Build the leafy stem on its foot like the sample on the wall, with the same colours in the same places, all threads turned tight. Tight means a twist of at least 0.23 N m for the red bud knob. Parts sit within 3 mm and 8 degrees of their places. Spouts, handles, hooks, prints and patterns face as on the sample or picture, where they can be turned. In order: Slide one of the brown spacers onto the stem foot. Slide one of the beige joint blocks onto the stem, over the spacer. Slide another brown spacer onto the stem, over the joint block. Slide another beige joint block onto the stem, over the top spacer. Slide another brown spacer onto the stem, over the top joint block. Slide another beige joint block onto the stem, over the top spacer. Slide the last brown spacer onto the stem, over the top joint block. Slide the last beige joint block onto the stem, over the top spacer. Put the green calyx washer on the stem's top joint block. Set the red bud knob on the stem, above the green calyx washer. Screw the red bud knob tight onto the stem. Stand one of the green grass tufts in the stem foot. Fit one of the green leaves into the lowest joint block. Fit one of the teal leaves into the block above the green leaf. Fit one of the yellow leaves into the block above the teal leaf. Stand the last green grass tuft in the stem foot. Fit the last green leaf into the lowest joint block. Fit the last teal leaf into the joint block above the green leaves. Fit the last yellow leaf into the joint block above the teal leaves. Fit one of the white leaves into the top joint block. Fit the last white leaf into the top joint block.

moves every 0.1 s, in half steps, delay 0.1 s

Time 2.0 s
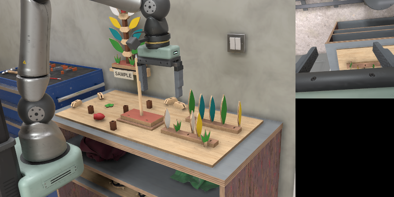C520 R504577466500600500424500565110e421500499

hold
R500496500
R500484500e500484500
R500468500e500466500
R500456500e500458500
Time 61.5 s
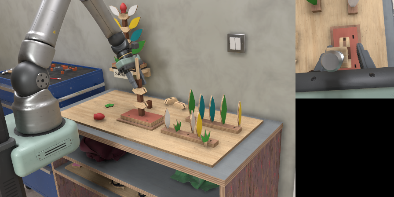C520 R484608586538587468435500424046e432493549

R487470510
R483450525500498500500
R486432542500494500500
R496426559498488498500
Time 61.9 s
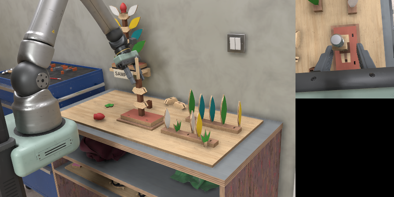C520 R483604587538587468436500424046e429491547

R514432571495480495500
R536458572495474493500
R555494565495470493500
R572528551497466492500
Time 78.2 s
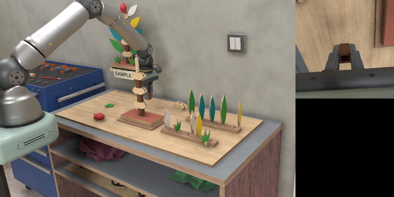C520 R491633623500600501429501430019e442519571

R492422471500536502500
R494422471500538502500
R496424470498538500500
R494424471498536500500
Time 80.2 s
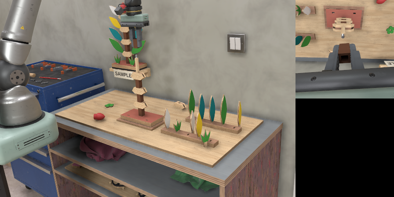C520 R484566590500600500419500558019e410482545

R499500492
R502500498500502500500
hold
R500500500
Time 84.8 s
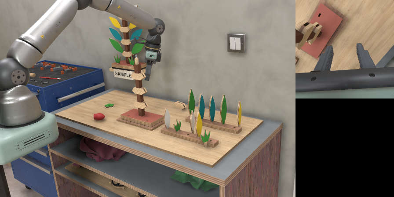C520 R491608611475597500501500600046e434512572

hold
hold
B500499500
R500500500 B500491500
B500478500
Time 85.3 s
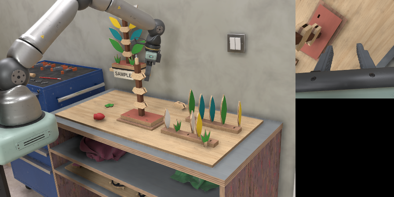C520 R491608611474597500502500600046e435512572

B500463500
B500452500
B500445500
B500445500
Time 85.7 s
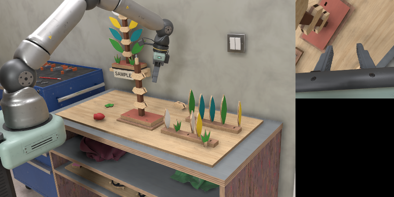C520 R502608602474597500502500600046e446512563

B500449500
B500458500
B500471500
B500486500
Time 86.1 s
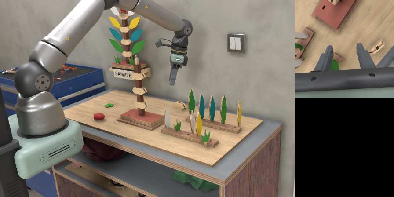C520 R519608587474597500502500600046e463512548

hold
hold
hold
hold
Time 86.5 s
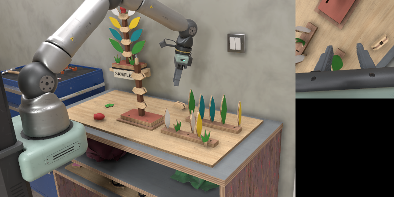C520 R522608585474597500502500600046e465512546

hold
R501508508500506502500
R504516516501514504500
R510524525501524508500
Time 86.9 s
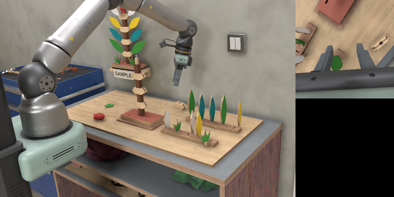C520 R522608585474597501502500600046e466513546

R510528531501530510500
R511534535501532510500
R511534537503534508500
R511534537503534508500
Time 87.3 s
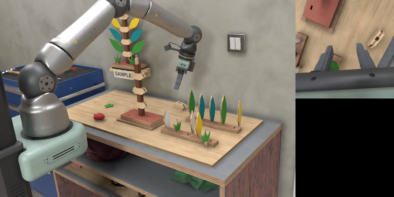C520 R524615592468594508524500597046e471521549

R511534537503534510500
R513536537505534509500
R513534537507534509500
R513532537507534507500
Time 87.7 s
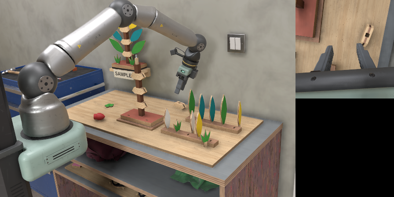C520 R526623600465592519549501587046e476529550

R513534537507534507500
R513534537507534507500
R513530535507532505500
R510522527505524503500
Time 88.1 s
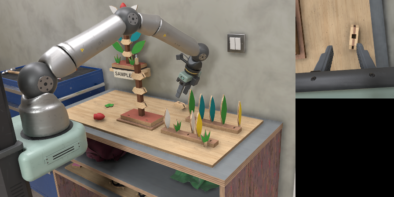C520 R529630608466588532570500572046e479536550

R506516517505516503500
R505508507
R502502502
hold
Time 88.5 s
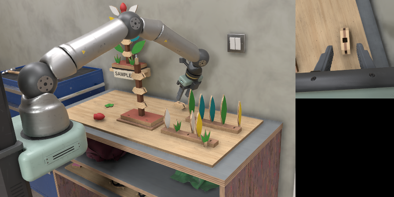C520 R531634613469586539578500562046e480540551

hold
hold
R495516507
R488532514
R483546521498502500500
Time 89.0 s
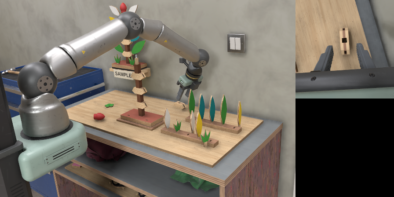C520 R531635613469586539578500562046e480540551

R481550521
R485544520500500498500
R490530514
R495514507
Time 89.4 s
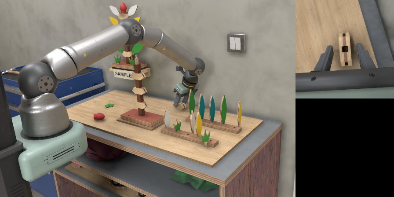C520 R527645618469587539579500562046e480546554

hold
hold
hold
R500500500500500500460
R500500500500500500460
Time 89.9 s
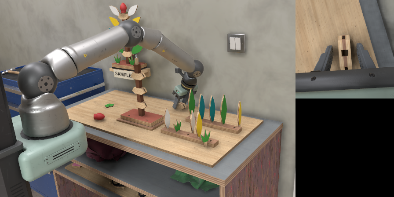C520 R526647618470587539579500562046e480548555

R500500500500500500466
hold
R500488500
R500468498
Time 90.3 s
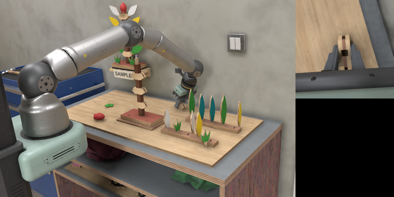C520 R526647619470587539579500562021e480548555

R495444495
R488420488500498500500
R479408477500496500500
R471408468500494502500
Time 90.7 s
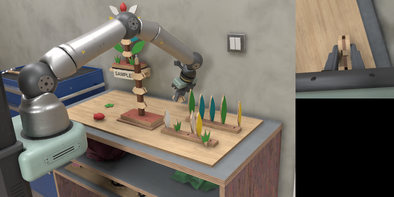C520 R525636617470587539579500562021e477538553

R469410466500494502500e463418481
R467408464498494500500
R465408464498494500500
R466410462500494502500
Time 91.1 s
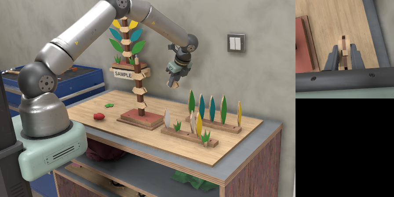C520 R519618611468587538576499565021e469518548

R469410464500494502500
R467408464498494500500
R466410462498494500500
R464410461500494500500
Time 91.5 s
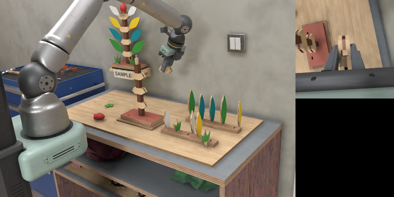C520 R511595601467587536573500568021e460503541

R462414457500492500500
R459418455500492502500
R455426450500492502500
R452436444498492500500
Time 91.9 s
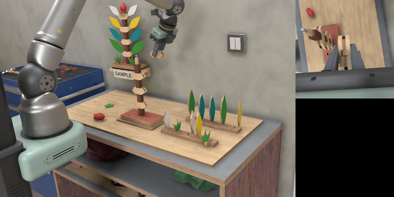C520 R502576592465587535570499572021e450491531

R455454450498492500500
R464476461500494500500
R478492475500496502500
R490498489
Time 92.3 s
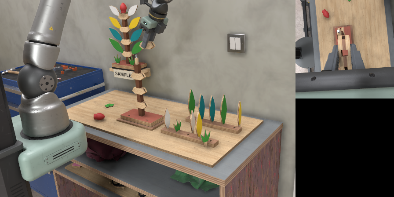C520 R493565581463587533566499575021e440483521

hold
hold
hold
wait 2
R500500502
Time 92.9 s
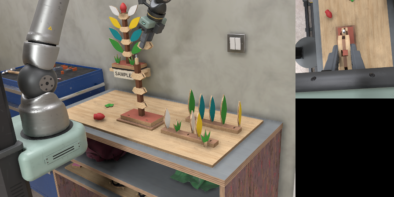C520 R492565580462587532565500576021e440482520

hold
hold
hold
R489500508
R476502519500498498500
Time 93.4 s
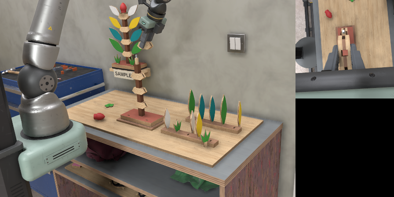C520 R492565580462587532565500576021e440482520

R462504532
R457508536
R463522527500498500500
R478534517
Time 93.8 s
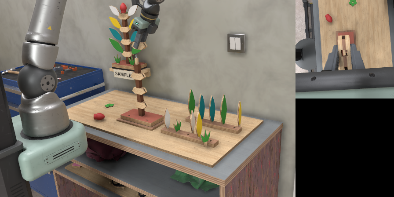C520 R485566585463587532565500576021e437481521

R491540507
R498538502
R500538500
R500536500
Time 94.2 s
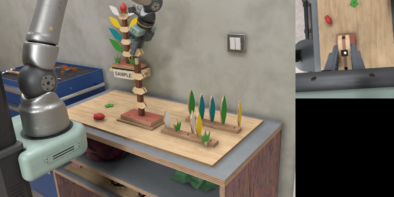C520 R481573588462587531564500577021e438482523

R500532500
R500528500
R500516500
hold
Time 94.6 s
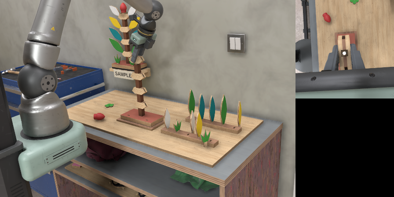C520 R481582588462587532564500577021e440484525

R500500500
hold
R500500500500500500540
R500500500500500500540
R500500500500500500540
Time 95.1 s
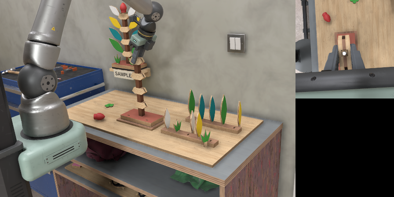C520 R481582588462587532564500577030e440484526

R500500500500500500511
hold
hold
R502498500
R507482493
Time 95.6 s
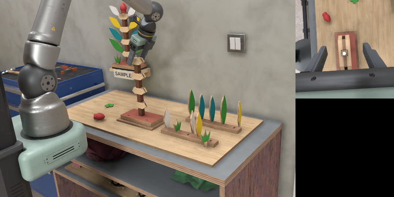C520 R481582588462587532564500577071e440484526

R513464490
R504448499497490496500
R490444517493480493500
R473462536493474491500
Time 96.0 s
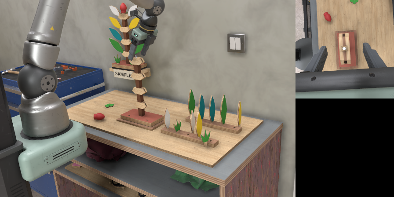C520 R483575587462588530561499579071e439483524

R462486548492470489500
R457508552492468487500
R455524555494466487500
R457538554496466488500
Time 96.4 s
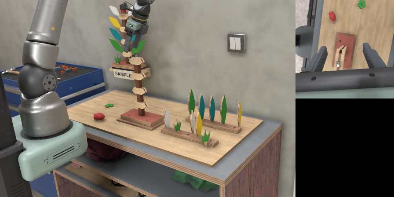C520 R475571597465592516543500590071e436484528

R459550554496468486500
R459562554498468486500
R459570552498470486500
R461574552498470486500
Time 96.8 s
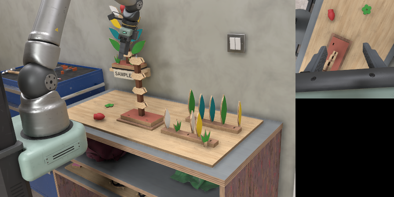C520 R466581609472596505518500598071e435489539

R463576552500470488500
R462580550500472488500
R462580550502472486500
R462578550502472488500
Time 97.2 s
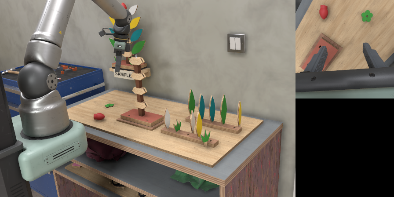C520 R458596619479598500498500600071e433497551

R465578551502472488500
R465580551504472487500
R463578552504472487500
R464576549504472487500
